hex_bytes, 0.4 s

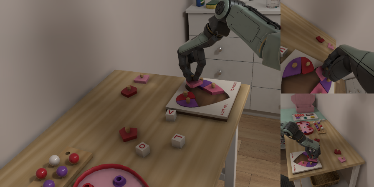R 121 494 925, 0 100 0, -80 0 59, 3, tips 19 42 148, 31 63 150, 7 65 150, -14 52 68. Base. Camera 561, -6 51 86, 99 13 0

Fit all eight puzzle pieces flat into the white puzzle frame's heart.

7F7801855800800800FFF800800800800800800800800800800800800800800800
